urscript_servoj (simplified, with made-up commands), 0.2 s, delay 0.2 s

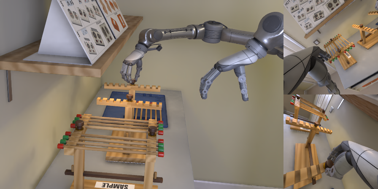R joints 87 45 -81 60 111 -51 -22, 840 -199 307, -1 -1 -100, 67 75 -1, 26, tips 15 29 134, 25 72 135, 6 71 136, -11 71 131. L joints 22 86 8 130 80 -89 46, 520 431 460, 0 0 -100, -100 0 0, 104, tips 9 10 133, 25 -112 135, 6 -113 135, -11 -113 131. Torso joints 891. Base. Camera 734 1394 755, 3 -95 -31, -100 -6 6
right: servoj([1.5128, 0.7845, -1.4125, 1.0400, 1.9379, -0.8909, -0.3796])
right: rq_move(191)
right: set_thumb([0.015, 0.029, 0.134])
right: set_index([0.025, 0.072, 0.135])
right: set_middle([0.006, 0.071, 0.136])
right: set_ring([-0.011, 0.071, 0.131])
left: servoj([0.3840, 1.4949, 0.1436, 2.2770, 1.3890, -1.5476, 0.7974])
left: rq_move(0)
left: set_thumb([0.009, 0.010, 0.133])
left: set_index([0.025, -0.112, 0.135])
left: set_middle([0.006, -0.113, 0.135])
left: set_ring([-0.011, -0.113, 0.131])
set_torso([0.891])
set_base([0.000, 0.000, 0.0000])

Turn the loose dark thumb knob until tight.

right: servoj([1.6427, 0.8497, -1.7696, 1.3621, 1.3852, -0.7026, 0.8366])
right: rq_move(238)
right: set_thumb([0.017, 0.052, 0.126])
right: set_index([0.023, 0.059, 0.132])
right: set_middle([0.006, 0.063, 0.133])
right: set_ring([-0.011, 0.066, 0.131])
left: servoj([0.3861, 1.4942, 0.1394, 2.2754, 1.3873, -1.5468, 0.7966])
set_base([0.000, 0.000, -0.0001])
